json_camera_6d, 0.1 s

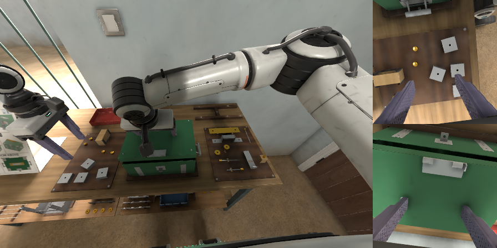R -104 37 469, -3 31 95, -100 4 -4, 101. L -407 80 452, 0 70 71, 6 71 -70, 76. Base. Head -6 46. Camera 1321, 0 -70 -72
{"right": {"position": [-0.104, 0.037, 0.469], "rotation": [0.053, 0.949, -0.312, -0.998, 0.043, -0.041], "gripper": 0.101}, "left": {"position": [-0.407, 0.080, 0.452], "rotation": [0.998, -0.046, 0.045, 0.065, 0.712, -0.699], "gripper": 0.076}, "base": [0.000, 0.000, 0.000], "head": [-0.101, 0.799]}

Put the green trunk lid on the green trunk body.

{"right": {"position": [-0.104, 0.039, 0.468], "rotation": [0.054, 0.949, -0.310, -0.998, 0.043, -0.041], "gripper": 0.107}, "left": {"position": [-0.407, 0.080, 0.452], "rotation": [0.998, -0.046, 0.045, 0.065, 0.712, -0.699], "gripper": 0.076}, "base": [0.000, 0.000, 0.000], "head": [-0.101, 0.799]}
